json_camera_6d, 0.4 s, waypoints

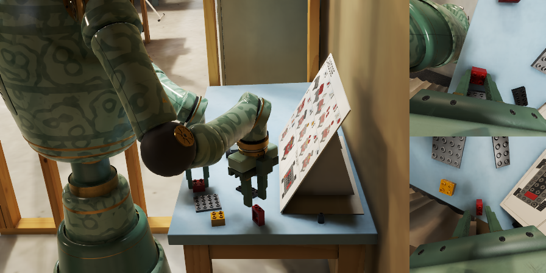R 115 139 1179, 8 90 42, 78 -32 54, 34. L -17 121 1354, 7 90 43, 99 -10 4, 31. Base. Camera 1440, -8 -90 -42
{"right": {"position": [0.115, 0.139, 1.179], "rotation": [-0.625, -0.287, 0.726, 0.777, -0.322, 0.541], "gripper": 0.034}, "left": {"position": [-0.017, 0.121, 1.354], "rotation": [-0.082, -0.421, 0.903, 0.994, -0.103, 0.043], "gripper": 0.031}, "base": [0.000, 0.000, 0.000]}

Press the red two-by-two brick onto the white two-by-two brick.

{"right": {"position": [0.114, 0.138, 1.179], "rotation": [-0.625, -0.287, 0.726, 0.777, -0.322, 0.541], "gripper": 0.034}, "left": {"position": [-0.017, 0.101, 1.349], "rotation": [-0.076, -0.419, 0.905, 0.994, -0.104, 0.035], "gripper": 0.021}, "base": [0.000, 0.000, 0.000]}
